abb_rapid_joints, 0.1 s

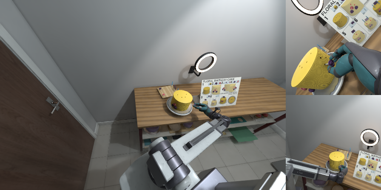R joints 89 76 71 72 -76 -7, 276 -540 979, 84 48 -25, 42 -87 -24, 20, tips 15 29 122, 24 64 123, 6 65 123, -8 29 64, -17 31 57. Torso joints 673. Base. Camera 24 131 1655, 62 -33 -71, -47 -88 0
MoveAbsJ [89.3,76.3,71.4,72.2,-76.4,-7.0], vmax, fine, tool0;
g_MoveTo 20.1;
Set_thumb [15.1,29.2,122.0];
Set_index [24.2,63.6,122.7];
Set_middle [6.2,65.1,122.8];
Set_ring [-7.7,28.8,64.3];
Set_little [-16.9,30.7,56.9];
Set_torso [672.6];
Set_base [0.0,0.0,0.0];

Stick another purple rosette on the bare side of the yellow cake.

MoveAbsJ [89.1,76.2,71.3,72.2,-76.2,-7.0], vmax, fine, tool0;
g_MoveTo 5.2;
Set_thumb [16.4,40.2,119.0];
Set_index [23.4,58.9,121.7];
Set_middle [5.9,59.1,120.8];
Set_ring [-8.0,29.0,62.7];
Set_little [-16.0,30.7,57.7];
Set_base [0.1,0.0,0.0];
